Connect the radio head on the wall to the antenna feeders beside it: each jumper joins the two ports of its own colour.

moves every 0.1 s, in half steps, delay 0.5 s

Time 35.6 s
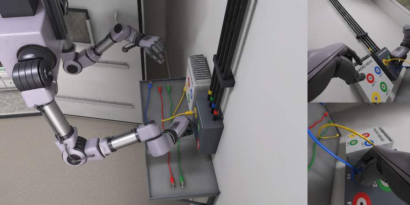C551 R537772426570569520513461591004t512532624i521558625m505546562r488543556l472540551e423756392 L508737497563555445462583540013t515473625i522434625m505456574r489460566l473463560e397762519

Rt501497500m500498507r500497506
R503500500i500503500m500498507r500497507l500499505
Rt501501500m500499507r500499505l500499504
R502498501r500500504l500499504
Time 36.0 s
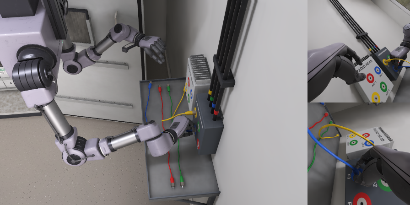C551 R537772426570569520513461591007t513530624i522559625m505546562r488543556l472540551e423756392 L508737497563555445462583540013t515473625i522434625m505456574r489460566l473463560e397762519

Rm500500503l500499503
hold
R498496496m500500501
R492482481
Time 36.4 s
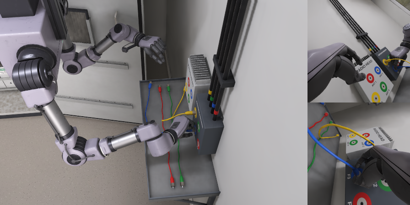C551 R538772426570569520513461591013t514526624i522565625m505543570r489540563l473539556e423756392 L508737497563555445462583540013t515473625i522434625m505456574r489460566l473463560e397762519

R487464462500506500500
R487454439496528502500
R493454425493550505500
R497464426492562507500
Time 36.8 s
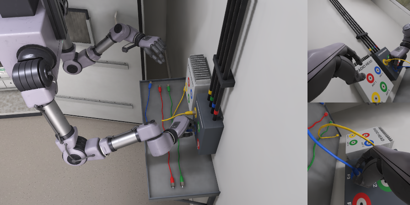C551 R538771426570569520513461591012t514527624i522566625m505543574r489540566l473538559e423756392 L508737497563555445462583540013t515473625i522434625m505456574r489460566l473463560e397762519

R500476426491566505500
R499496430489566504500
R496516433488568503500
R493538444488568506500
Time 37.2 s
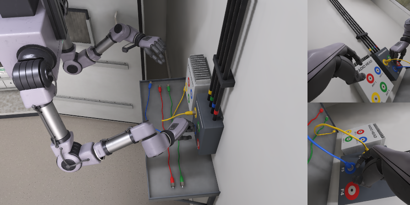C551 R535764416571570509525463590012t515527624i522566625m505543574r489540566l473538559e420754385 L508737497563555445462583540013t515473625i522434625m505456574r489460566l473463560e397762519

R492554453487570507500
R490564464485568506500
R487574472485568506500
R483584476487566507500
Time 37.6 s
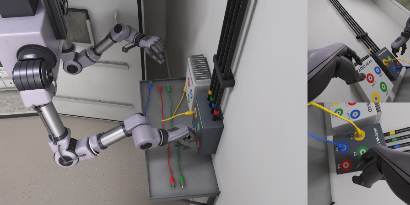C551 R535760400563573473564470571012t515527624i522566625m505543574r489540566l473538559e415758391 L508737497563555445462583540013t515473625i522434625m505456574r489460566l473463560e397762519

R483588479487560507500
R486582479489544504500
R493562479493526502500
R497536485
